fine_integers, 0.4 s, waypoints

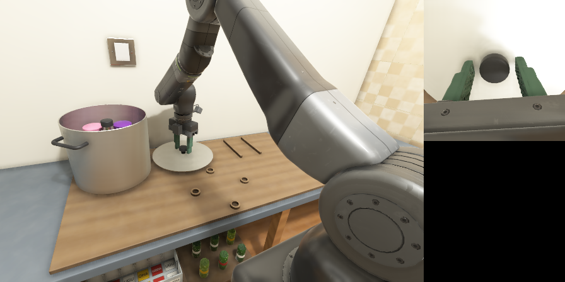R 687 26 51, 0 0 -100, -87 -50 0, 51. Base. Camera 9 272 451, 78 -43 -45, -46 -89 7
68715,2587,5118,-27212,15689,-18,5091,0,0,0

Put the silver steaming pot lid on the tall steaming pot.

68682,2586,5131,-27210,15687,-23,1990,0,-2,0
